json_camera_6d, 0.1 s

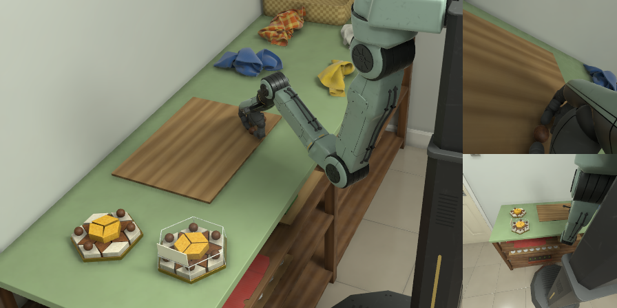R 72 -70 2160, 9 81 58, -49 -48 73, 19, tips 22 30 129, 23 83 131, 8 52 90, -13 49 80. Base. Camera 1996, -8 -81 -58
{"arm": {"position": [0.072, -0.070, 2.160], "rotation": [-0.866, 0.350, -0.357, -0.493, -0.475, 0.729], "gripper": 0.019, "thumb": [0.022, 0.030, 0.129], "index": [0.023, 0.083, 0.131], "middle": [0.008, 0.052, 0.090], "ring": [-0.013, 0.049, 0.080]}, "base": [0.000, 0.000, 0.000]}

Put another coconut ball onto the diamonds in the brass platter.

{"arm": {"position": [0.072, -0.071, 2.161], "rotation": [-0.866, 0.350, -0.357, -0.493, -0.475, 0.729], "gripper": 0.017, "thumb": [0.022, 0.032, 0.129], "index": [0.023, 0.081, 0.131], "middle": [0.008, 0.052, 0.089], "ring": [-0.013, 0.049, 0.080]}, "base": [0.000, 0.000, 0.000]}
